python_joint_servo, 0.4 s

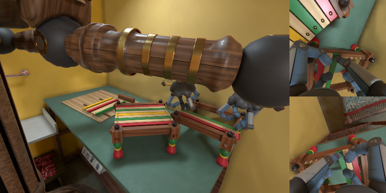R joints 89 87 -94 89 87 -85 -105, 552 -728 167, 2 -1 -100, -27 96 -1, 12, tips 0 3 177, 34 0 132, 0 34 132, -34 0 132. L joints -32 88 -97 52 76 -78 -47, 608 -453 168, 29 -6 -95, 66 73 15, 13, tips 0 -2 177, 34 0 132, 0 -34 132, -34 0 132. Torso joints 308. Base. Camera -152 -632 517, 81 47 -37, 51 -86 3
right.servo_j([1.545, 1.522, -1.638, 1.554, 1.512, -1.482, -1.830])
right.gripper.move(0.012)
right.move_thumb(0.000, 0.003, 0.177)
right.move_index(0.034, 0.000, 0.132)
right.move_middle(0.000, 0.034, 0.132)
right.move_ring(-0.034, 0.000, 0.132)
left.servo_j([-0.554, 1.534, -1.687, 0.908, 1.319, -1.363, -0.818])
left.gripper.move(0.013)
left.move_thumb(0.000, -0.002, 0.177)
left.move_index(0.034, 0.000, 0.132)
left.move_middle(0.000, -0.034, 0.132)
left.move_ring(-0.034, 0.000, 0.132)
torso.move(0.308)
base.move(0.000, 0.000, 0.000)

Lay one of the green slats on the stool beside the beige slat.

right.servo_j([1.542, 1.560, -1.623, 1.610, 1.542, -1.499, -1.813])
right.gripper.move(0.019)
right.move_thumb(0.000, -0.004, 0.181)
right.move_ring(-0.035, 0.000, 0.132)
left.servo_j([-0.477, 1.568, -1.671, 1.056, 1.321, -1.407, -0.718])
left.gripper.move(0.018)
left.move_thumb(0.000, 0.003, 0.180)
left.move_index(0.034, 0.000, 0.133)
left.move_middle(0.000, -0.035, 0.132)
torso.move(0.307)
